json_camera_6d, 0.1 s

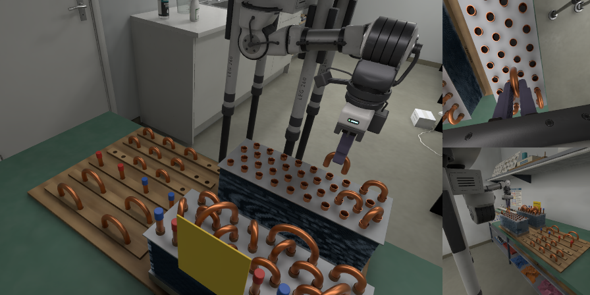R 241 15 573, -8 80 60, 55 -47 69, 12. Base. Camera 596, 7 -80 -59
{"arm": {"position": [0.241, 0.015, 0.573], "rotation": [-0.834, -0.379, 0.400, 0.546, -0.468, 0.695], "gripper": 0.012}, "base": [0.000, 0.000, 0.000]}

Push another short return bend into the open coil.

{"arm": {"position": [0.267, 0.042, 0.581], "rotation": [-0.835, -0.373, 0.403, 0.545, -0.469, 0.695], "gripper": 0.000}, "base": [0.000, 0.000, 0.000]}
